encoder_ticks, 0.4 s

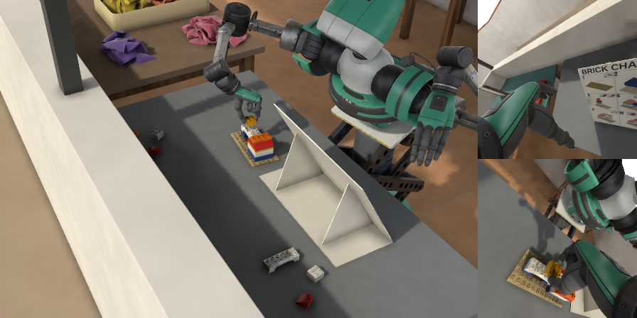R joints 130 58 -110 106 -42 95 61, 423 -187 96, 5 17 -98, -95 31 1, 14, tips 15 28 124, 15 68 125, 7 45 62, -10 42 56, -22 42 51. L joints 53 93 20 116 88 -114 43, 390 423 337, 0 0 -100, -91 -42 0, 96, tips 15 12 123, 21 -106 124, 4 -106 125, -13 -107 122, -28 -104 102. Torso joints 110. Base. Camera 1432 1006 1189, -49 -60 -63, -78 63 0
3532,2707,800,3256,1574,3128,2745,14,15,28,124,15,68,125,7,45,62,-10,42,56,-22,42,51,2656,3104,2274,3364,3045,756,2540,96,15,12,123,21,-106,124,4,-106,125,-13,-107,122,-28,-104,102,110,0,0,2048

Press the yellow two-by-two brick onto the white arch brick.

3524,2706,798,3258,1570,3126,2740,0,17,49,117,18,46,118,7,45,62,-10,43,56,-21,42,51,2656,3104,2274,3364,3045,756,2540,96,15,12,123,21,-106,124,4,-106,125,-13,-107,122,-28,-104,102,110,0,0,2048
